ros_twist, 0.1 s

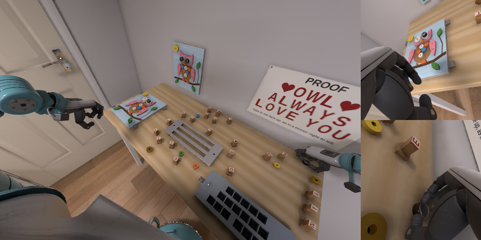R 596 -393 -3, 14 -14 -98, 72 70 0, 11, tips 17 28 106, 18 65 107, 7 43 69. L 334 470 166, 0 0 -100, -98 -17 0, 12, tips 17 -28 107, 17 -66 108, 7 -44 74. Base. Head 23 46. Camera 160 31 520, 64 27 -72, 39 -92 0

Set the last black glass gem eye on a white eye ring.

right_twist: {linear: {x: 0.000, y: 0.000, z: 0.000}, angular: {x: 0.00, y: 0.00, z: 0.00}}
right_gripper: {position: 0.000}
right_thumb: {thumb_x: 0.000, thumb_y: 0.000, thumb_z: 0.000}
right_index: {index_x: 0.000, index_y: 0.000, index_z: 0.000}
right_middle: {middle_x: 0.000, middle_y: 0.001, middle_z: -0.012}
left_twist: {linear: {x: 0.000, y: 0.000, z: 0.000}, angular: {x: 0.00, y: 0.00, z: 0.00}}
left_gripper: {position: 0.011}
left_thumb: {thumb_x: 0.000, thumb_y: 0.000, thumb_z: 0.000}
left_index: {index_x: 0.000, index_y: 0.000, index_z: 0.000}
left_middle: {middle_x: 0.000, middle_y: 0.000, middle_z: 0.000}
cmd_vel: {linear: {x: 0.000, y: 0.000}, angular: {z: 0.00}}
head: {pan: 0.00, tilt: 0.00}
